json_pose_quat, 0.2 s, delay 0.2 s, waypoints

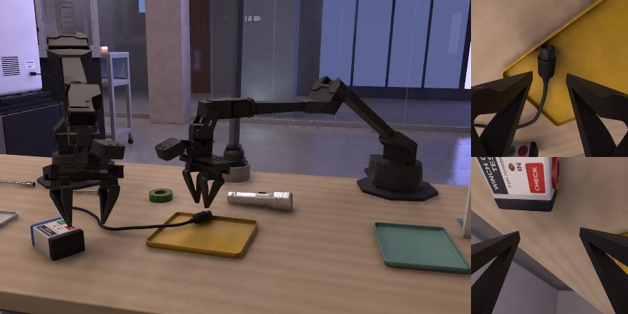R 529 -235 71, 36 14 -92, -76 62 -21, 66. L 370 -41 59, 7 -8 -99, 74 67 0, 37. Camera 1285 108 395, -97 -8 -25, -8 100 1
{"right": {"position": [0.529, -0.235, 0.071], "rotation": [0.198, -0.436, 0.878, -0.019], "gripper": 0.066}, "left": {"position": [0.370, -0.041, 0.059], "rotation": [0.046, 0.406, 0.913, -0.022], "gripper": 0.037}}

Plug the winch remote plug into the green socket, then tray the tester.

{"right": {"position": [0.533, -0.263, 0.067], "rotation": [0.199, -0.437, 0.877, -0.018]}, "left": {"position": [0.371, -0.041, 0.059], "gripper": 0.038}}
